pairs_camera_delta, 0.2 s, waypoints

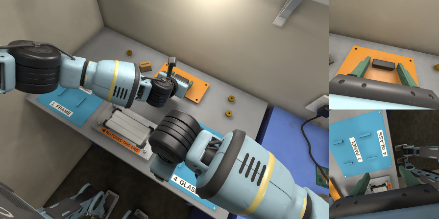R 14 145 499, -2 48 88, -50 76 -42, 82. L 66 -121 727, 41 -34 85, 85 48 -21, 74. Base. Camera 624, 4 -46 -89

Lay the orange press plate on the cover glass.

L: position x=+2 y=+1 z=+5 rotation rx=+0.0 ry=+0.1 rz=+0.0
